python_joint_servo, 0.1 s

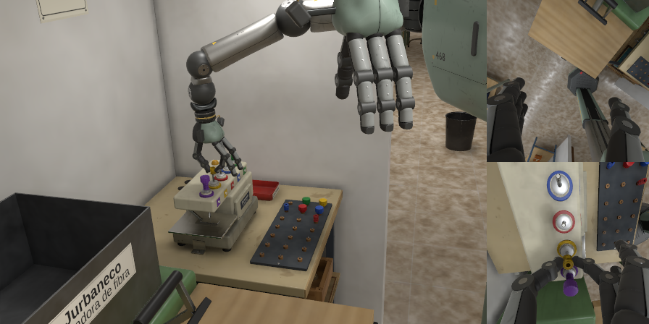R joints 88 46 -115 55 -68 15 -50, 590 -487 234, -4 2 -100, -87 49 4, 10, tips 0 -15 144, 23 79 144, 0 13 146, -23 77 145. L joints -17 139 39 113 -78 47 -127, 442 301 624, 0 0 -100, 0 -100 0, 126, tips 0 76 145, 23 -74 147, 0 -74 147, -23 -74 147. Torso joints 925. Base. Camera 678 895 803, -12 -92 -37, -99 16 -7
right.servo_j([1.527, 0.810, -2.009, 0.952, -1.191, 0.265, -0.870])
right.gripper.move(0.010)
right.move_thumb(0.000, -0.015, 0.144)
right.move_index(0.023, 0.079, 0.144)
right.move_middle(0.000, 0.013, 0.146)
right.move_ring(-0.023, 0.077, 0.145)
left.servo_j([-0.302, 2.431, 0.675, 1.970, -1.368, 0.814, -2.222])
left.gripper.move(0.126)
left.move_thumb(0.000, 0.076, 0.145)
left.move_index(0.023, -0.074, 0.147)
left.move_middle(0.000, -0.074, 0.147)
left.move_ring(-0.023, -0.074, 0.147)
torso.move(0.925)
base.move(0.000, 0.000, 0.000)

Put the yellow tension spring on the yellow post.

right.servo_j([1.510, 0.800, -2.010, 0.934, -1.176, 0.268, -0.873])
right.gripper.move(0.000)
right.move_thumb(0.000, -0.005, 0.140)
right.move_middle(0.000, -0.002, 0.139)
right.move_ring(-0.023, 0.077, 0.146)
left.servo_j([-0.302, 2.432, 0.675, 1.969, -1.367, 0.814, -2.222])
